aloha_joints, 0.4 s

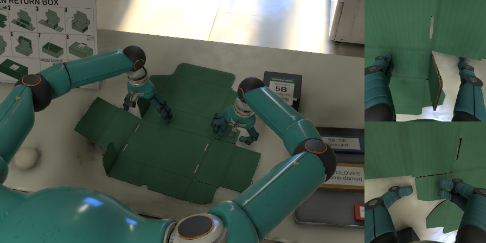R joints 93 59 -71 78 92 -67 -45, 613 -199 6, 9 22 -97, 11 97 23, 45, tips 0 -31 128, 12 31 131, -12 31 130. L joints 107 34 -83 53 92 -75 -56, 654 85 14, 5 -4 -100, 13 99 -3, 126, tips 0 77 144, 12 -74 146, -12 -74 146. Torso joints 381. Base. Camera -245 -333 1061, 63 21 -75, 25 -97 -6
[1.875, 0.589, -1.451, 0.918, 1.609, -1.305, -0.970, 1.00, 0.000, 0.077, 0.144, 0.012, -0.074, 0.146, -0.012, -0.074, 0.146, 1.623, 1.027, -1.248, 1.358, 1.603, -1.176, -0.787, 0.36, 0.000, -0.031, 0.128, 0.012, 0.031, 0.131, -0.012, 0.031, 0.130, 0.381, 0.000, 0.000, 0.000]

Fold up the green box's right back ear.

[1.856, 0.577, -1.452, 0.890, 1.612, -1.292, -0.992, 0.95, 0.000, 0.074, 0.146, 0.012, -0.074, 0.147, -0.012, -0.074, 0.147, 1.618, 1.015, -1.249, 1.339, 1.607, -1.173, -0.797, 0.37, 0.000, -0.032, 0.130, 0.012, 0.030, 0.130, -0.012, 0.031, 0.131, 0.379, 0.000, 0.000, 0.000]
